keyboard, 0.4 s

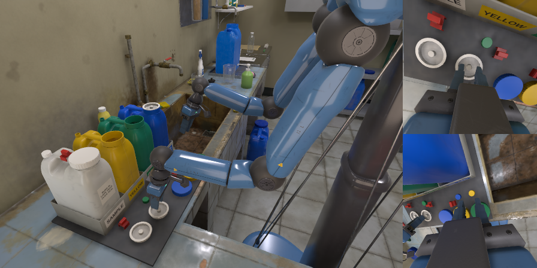R -85 547 909, -34 94 -6, 47 23 85, 25. L -172 654 566, -19 98 6, 27 0 96, 27. Base. Camera 1039, -1 53 85, 100 1 0

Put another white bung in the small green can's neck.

L> d1 f13 s1
